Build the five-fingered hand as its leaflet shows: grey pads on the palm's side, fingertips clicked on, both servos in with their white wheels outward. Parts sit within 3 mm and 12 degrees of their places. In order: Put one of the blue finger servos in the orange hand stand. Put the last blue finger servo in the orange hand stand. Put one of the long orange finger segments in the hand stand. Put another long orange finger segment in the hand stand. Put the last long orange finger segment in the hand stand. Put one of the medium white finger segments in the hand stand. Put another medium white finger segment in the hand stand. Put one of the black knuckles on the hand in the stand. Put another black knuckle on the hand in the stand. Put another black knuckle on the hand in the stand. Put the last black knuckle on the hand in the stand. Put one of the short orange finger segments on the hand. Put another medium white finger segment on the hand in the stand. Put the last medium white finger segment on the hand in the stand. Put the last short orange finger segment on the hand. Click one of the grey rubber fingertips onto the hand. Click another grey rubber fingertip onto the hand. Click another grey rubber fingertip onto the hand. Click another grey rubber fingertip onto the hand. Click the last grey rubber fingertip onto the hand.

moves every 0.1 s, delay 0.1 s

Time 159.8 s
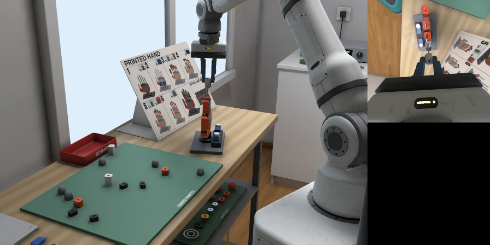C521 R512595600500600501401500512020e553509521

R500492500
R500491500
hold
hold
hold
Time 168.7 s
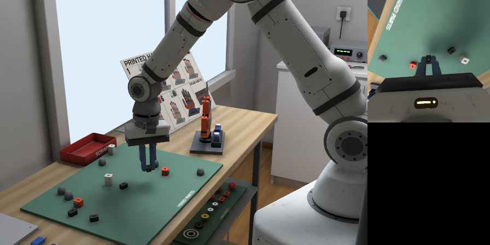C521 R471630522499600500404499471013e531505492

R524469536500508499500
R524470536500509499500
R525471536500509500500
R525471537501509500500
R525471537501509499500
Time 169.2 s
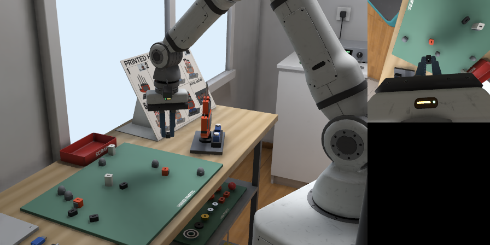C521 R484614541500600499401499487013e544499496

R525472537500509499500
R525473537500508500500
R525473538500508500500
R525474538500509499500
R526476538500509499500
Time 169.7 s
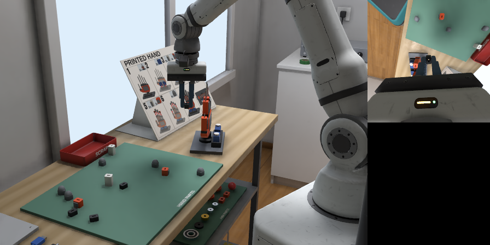C521 R497599562500600499400500503013e552498501

R526479538501507500500
R524483536501505500500
R518492527
R512501518
hold
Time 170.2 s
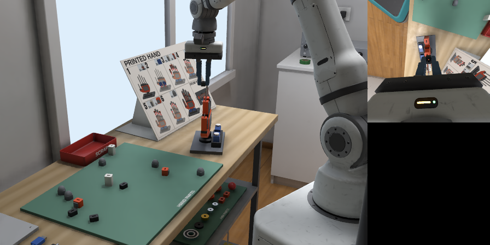C521 R508591579500600499401500512013e556499506

R502501502
R500500500
hold
hold
R500503499
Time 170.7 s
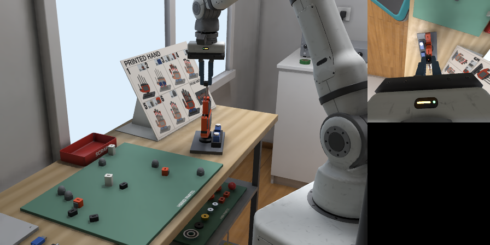C521 R510592581500600500401500512013e556500507

R500506499
R500507499
R500506500
R500505500
R500505500
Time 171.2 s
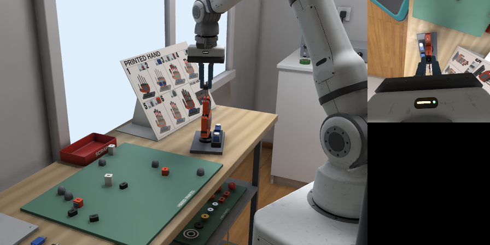C521 R510595581500600500401500512013e555500508

R500504500
hold
hold
R500506500
R500513500
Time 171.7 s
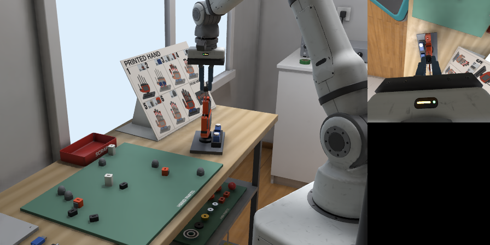C521 R510596581500600500401500512013e555501508

R500519500
R500519500
R500514500
R500507500
R500503500
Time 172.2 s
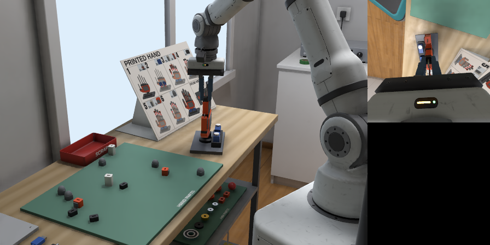C521 R510604581500600500401500512013e554503511

hold
hold
R500502500500500500514
R500502500500500500509
hold
hold
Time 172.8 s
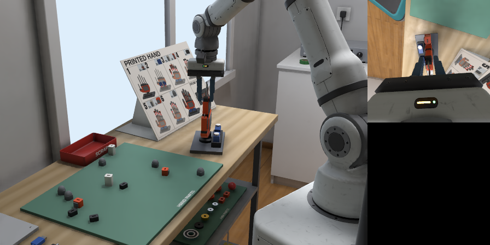C521 R510605581500600500401500512026e553503511

hold
hold
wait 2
R500487500
R499474498
R492468490
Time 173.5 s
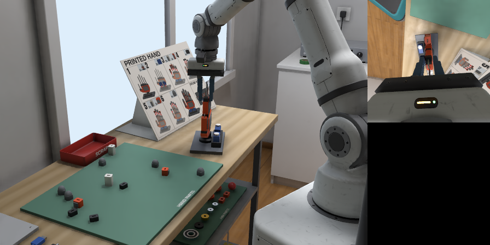C521 R509603581500600500401500512022e554502511

R483472481500501500506
R474486471500504500500
R469502463500506500500
R467511461500508500500
R467515461499510500500
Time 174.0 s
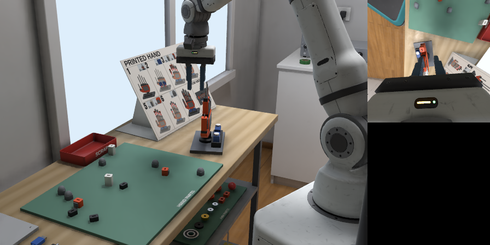C521 R498594567500600501402500519028e551498500

R468518462499510500500
R468520462500510500500
R468521463500510500500
R468522463500510501500
R469523464500510501500
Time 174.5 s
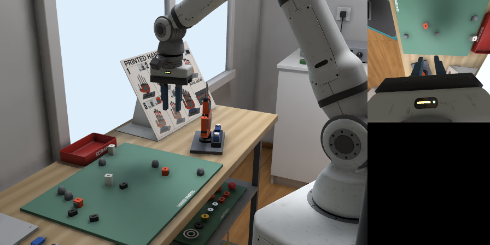C521 R480604546501600500407500537028e542500495

R469524464500510500500
R470525464500510500500
R470526465499510500500
R471526466499510501500
R471528467500510501500
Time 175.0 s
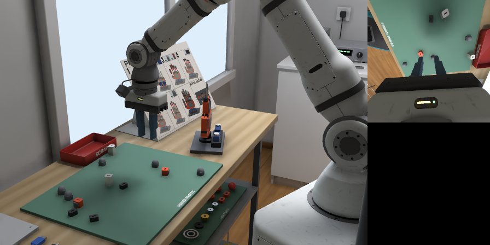C521 R466616528501600500415501552028e532504492

R473530468500508501500
R476530471500505500500
R483525480
R490519489500501501500
R497510495
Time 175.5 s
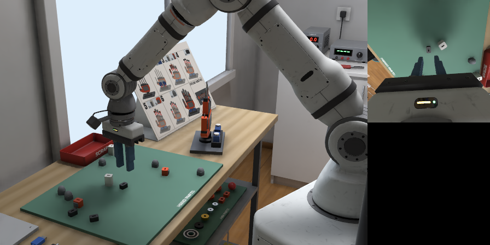C521 R452632512501600500422501562028e518514488

hold
R500499500
hold
hold
hold
R500508500500499500500
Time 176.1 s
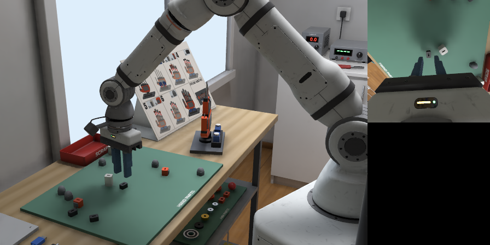C521 R452634512500600500422500563028e517514488

R501517501500498500500
R501521501
R500519500
R500512500
R500507500
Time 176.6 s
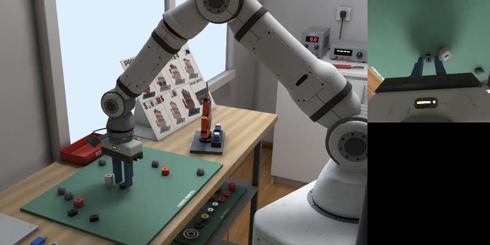C521 R452643512500600500421500561028e514518489

hold
hold
R500499500500500500472
hold
hold
hold
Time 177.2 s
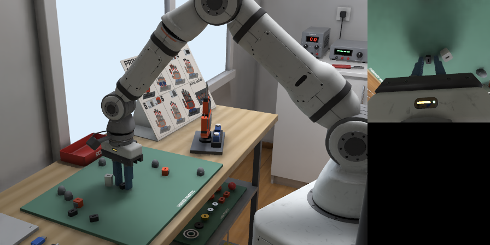C521 R452644512500600500421500561018e513519489

hold
hold
hold
hold
R502489503
R506477507
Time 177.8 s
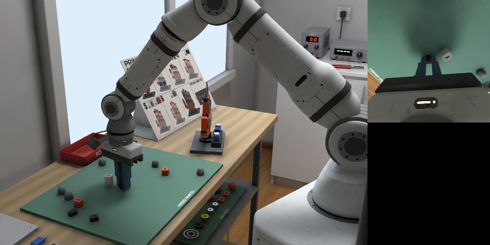C521 R452643512500600500421500561013e513519489

R515470518500498500500
R523469528500496500500
R527469534500494499500
R528469535500493499500
R528470535500492500500
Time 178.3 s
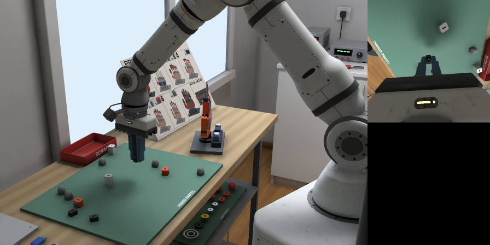C521 R463626527500600500416500555013e527508493

R529471536500491500500
R529472536500490499500
R528472536500490499500
R528472536500491500500
R529472536500491500500
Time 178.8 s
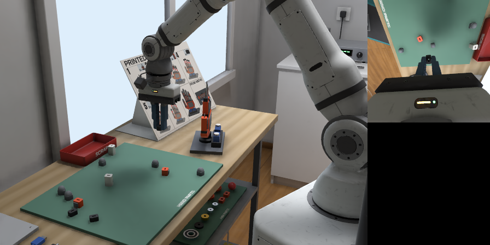C521 R477612545500600499409500541013e538503497

R529473536501491500500
R529474536501491499500
R529474537500491499500
R530475537500491500500
R530476538500491500500
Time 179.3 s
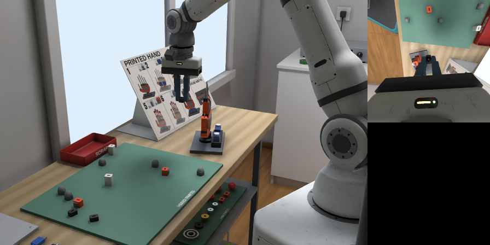C521 R494596566500600500403500523013e550499502

R530476538500492500500
R529479537500493500500
R528484535500495500500
R522493527
R514500518
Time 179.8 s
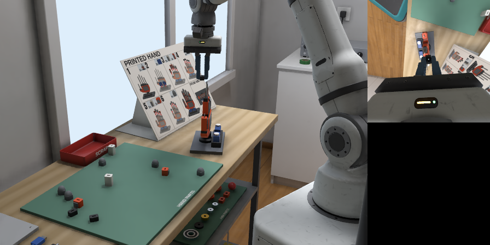C521 R509587585499600499401500512013e555501510

R506502508501500499500
R502501502
hold
hold
R500503500
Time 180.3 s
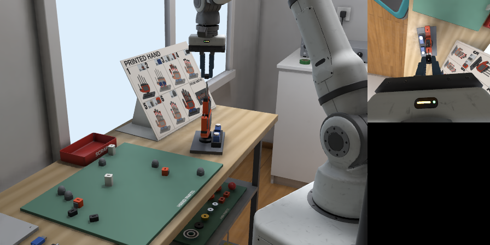C521 R510587587500600500401500512013e556502511

R500506499
R500507499
R500506499
R500505500
R500505500
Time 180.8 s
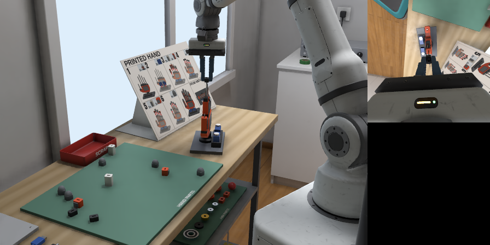C521 R510591587500600500401500512013e555502511

hold
R500501500
hold
hold
R500506500
R500514500
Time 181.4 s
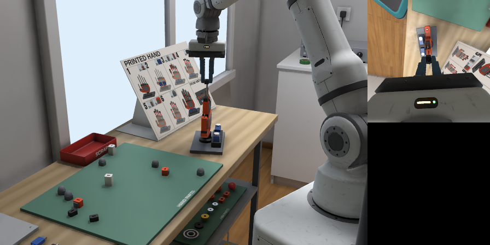C521 R510592587500600500401500512013e555502512

R500525500
R500530500
R500522500
R500510500
hold
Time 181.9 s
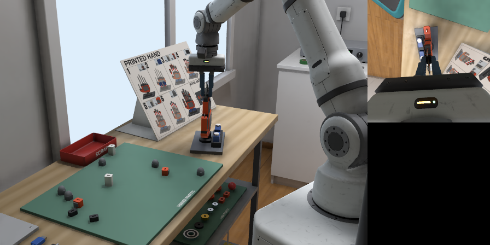C521 R510603587500600500401500512013e553505515

hold
R500501500500500500514
R500501499500500500509
hold
R500500500
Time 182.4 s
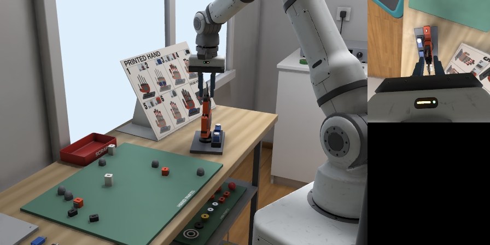C521 R510604587500600500401500512026e553505515

hold
hold
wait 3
R500487500
R499473499
R495463493
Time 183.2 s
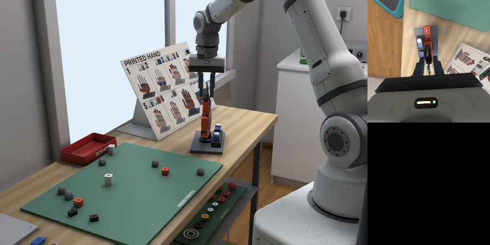C521 R510602587500600500401500512022e553505514

R489464485500501500506
R479477474
R471493464500503500500
R466504458500505500500
R466508457499506500500
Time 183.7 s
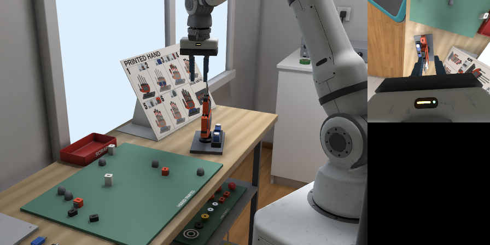C521 R500589574500600501401500516028e552499503

R467510458499507500500
R467512459500508500500
R467514459500508500500
R468515459500508501500
R468515460500508501500
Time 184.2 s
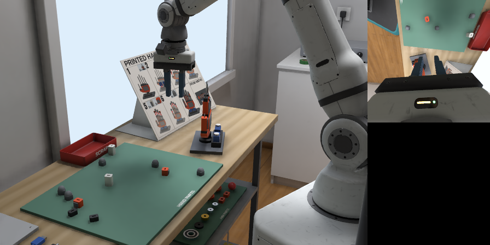C521 R482595551501600500404500529028e545498495

R468516460499508500500
R467516460499508500500
R467517460500508501500
R468518460500508501500
R469518460500508500500
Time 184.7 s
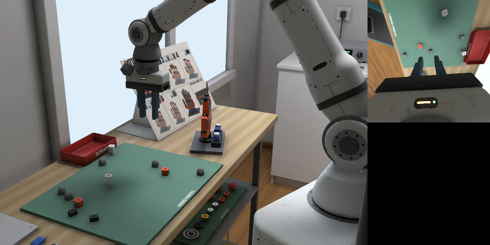C521 R467603532500600500409500542028e537500490

R469519461500508500500
R468519461500508501500
R468520461500508501500
R469520461499508500500
R469521461499509500500
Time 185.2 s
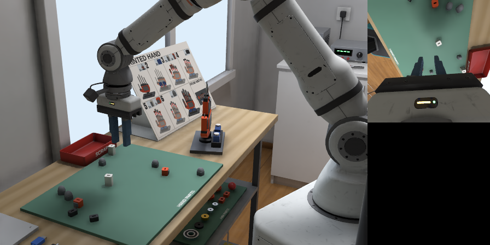C521 R448614508500600500417500557028e522508482

R469522461500508501500
R470523462500507501500
R470524463500507500500
R471525464500505500500
R474525467500503501500
